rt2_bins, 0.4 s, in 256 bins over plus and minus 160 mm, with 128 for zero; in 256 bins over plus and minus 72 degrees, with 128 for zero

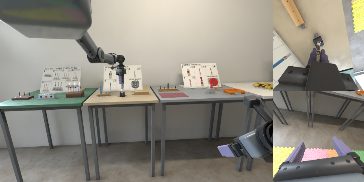R 444 -307 83, 42 64 -65, 91 -29 30, 94. L 463 656 130, 0 0 -100, -87 -50 0, 16. Base. Camera 12 -477 340, 46 86 -24, 88 -47 -2

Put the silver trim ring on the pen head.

0 128 128 128 128 128 128 0 128 128 99 128 128 128 229 128 128 128
